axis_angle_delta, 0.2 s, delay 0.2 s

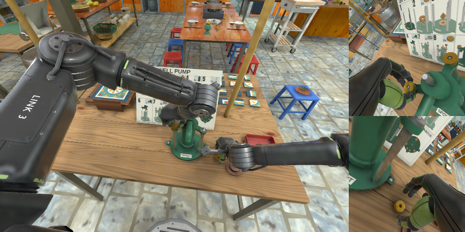R 436 -144 42, 0 -1 -100, 100 0 0, 47, tips 15 16 124, 24 78 125, 6 77 125, -10 40 66, -21 39 60. L 455 55 193, 1 0 -100, -53 -85 0, 17, tips 16 -30 124, 25 -63 125, 4 -62 125, -10 -41 57, -22 -41 51. Base. Camera 103 8 633, 67 9 -74, 14 -99 0

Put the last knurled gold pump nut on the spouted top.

right position: 0.0 0.0 0.0; gripper: 4.7; thumb: 0.0 -0.1 0.0; index: 0.0 0.0 0.0; middle: -0.1 0.0 0.0; ring: 0.0 0.0 -0.1; little: 0.0 0.0 0.0
left position: 0.0 0.1 0.1; rotation: 0.00 0.00 -1.00 47.7; gripper: 0.2; thumb: 0.4 -3.9 -1.9; index: -0.4 2.1 -0.8; middle: 0.1 1.8 -1.0; ring: 0.0 -0.2 -0.1; little: 0.1 0.1 0.0
base: 0.0 0.0 0.0
